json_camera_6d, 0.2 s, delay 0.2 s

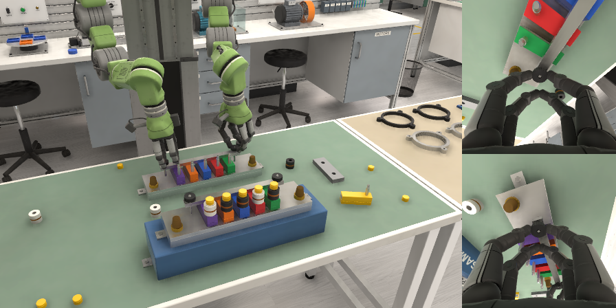R -173 16 1123, 15 84 53, -12 -51 85, 19, tips 18 -18 146, 18 17 146, -18 6 145, -18 -5 145. L 23 -32 1199, 10 78 61, -76 -34 55, 19, tips 19 18 146, 18 -17 146, -18 -4 146, -18 6 146. Base. Camera 680, 0 -85 -52
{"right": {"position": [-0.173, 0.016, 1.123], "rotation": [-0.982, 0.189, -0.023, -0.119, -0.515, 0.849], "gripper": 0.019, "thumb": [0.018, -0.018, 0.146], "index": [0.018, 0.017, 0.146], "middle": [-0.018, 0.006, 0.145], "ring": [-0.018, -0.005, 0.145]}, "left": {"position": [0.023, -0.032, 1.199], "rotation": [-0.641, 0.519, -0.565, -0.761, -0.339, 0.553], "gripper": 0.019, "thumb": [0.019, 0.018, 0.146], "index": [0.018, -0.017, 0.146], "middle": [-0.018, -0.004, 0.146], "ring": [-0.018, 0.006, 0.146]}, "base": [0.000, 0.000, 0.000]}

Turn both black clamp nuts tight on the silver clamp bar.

{"right": {"position": [-0.178, 0.023, 1.111], "rotation": [-0.702, -0.236, 0.672, 0.704, -0.369, 0.607], "gripper": 0.005, "thumb": [0.018, -0.005, 0.141], "index": [0.018, -0.003, 0.138], "middle": [-0.018, -0.011, 0.136], "ring": [-0.018, 0.013, 0.136]}, "left": {"position": [0.029, -0.026, 1.188], "rotation": [-0.989, 0.114, 0.099, 0.025, -0.522, 0.853], "gripper": 0.004, "thumb": [0.019, 0.005, 0.141], "index": [0.018, 0.003, 0.138], "middle": [-0.018, 0.015, 0.136], "ring": [-0.018, -0.012, 0.136]}, "base": [0.000, 0.000, 0.000]}
